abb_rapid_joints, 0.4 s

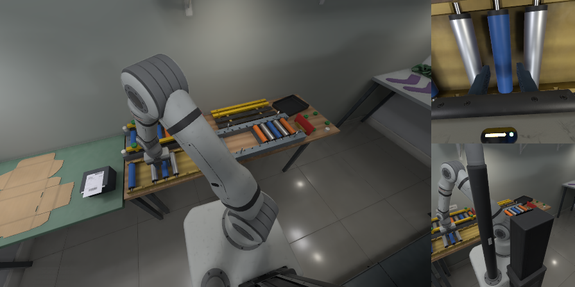R joints -37 38 114 0 28 34, 442 292 48, 0 0 -100, 5 -100 0, 45. Torso joints 522. Base. Camera -5 129 740, 59 -17 -79, -28 -96 0
MoveAbsJ [-37.4,37.6,114.4,-0.2,28.0,34.5], vmax, fine, tool0;
g_MoveTo 44.8;
Set_torso [522.1];
Set_base [0.0,0.0,0.0];

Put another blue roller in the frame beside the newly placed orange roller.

MoveAbsJ [-37.4,40.9,114.2,-0.2,25.0,34.5], vmax, fine, tool0;
g_MoveTo 23.8;
